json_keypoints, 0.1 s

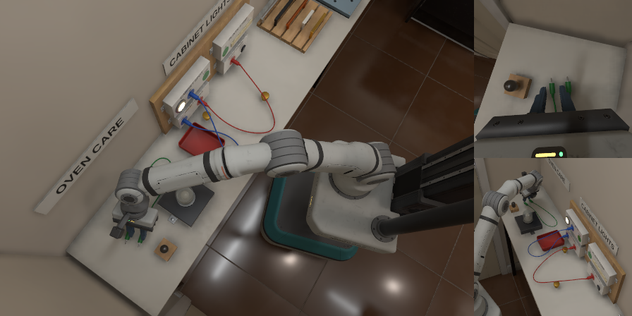R 684 388 55, -1 44 -90, 100 2 0, 26. Base. Camera 440 406 1036, 2 -32 -95, -96 -26 6
{"arm": {"points": [685.0, 334.9, 162.2, 661.1, 387.6, 54.6, 706.7, 388.6, 54.7]}, "base": [0.0, 0.0, 0.000]}

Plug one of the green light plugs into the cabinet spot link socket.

{"arm": {"points": [683.8, 337.0, 150.9, 659.7, 389.5, 43.3, 705.3, 390.8, 43.4]}, "base": [0.0, 0.0, -0.001]}
